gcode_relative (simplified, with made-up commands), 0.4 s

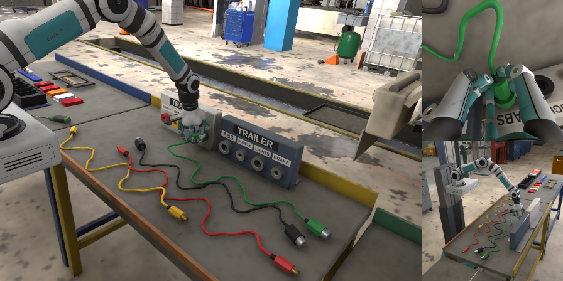R 737 19 915, 21 0 -98, 94 27 20, 32, tips 0 -11 141, 24 -10 147, 26 26 145, -19 15 147, -13 -5 143. Base. Camera -83 -756 1493, 68 57 -46, 67 -74 7

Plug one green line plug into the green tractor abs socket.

G91 G1 X3.2 Y0.4 Z-0.7 A0.0 B0.0 C-1.0 S66.3
M100 (thumb) 0.0 -51.7 17.7
M100 (index) 64.4 -20.9 31.6
M100 (middle) 33.4 41.3 22.3
M100 (ring) -41.2 55.7 32.0
M100 (little) -64.7 -21.5 29.9
M100 (base) -0.6 0.1 0.0
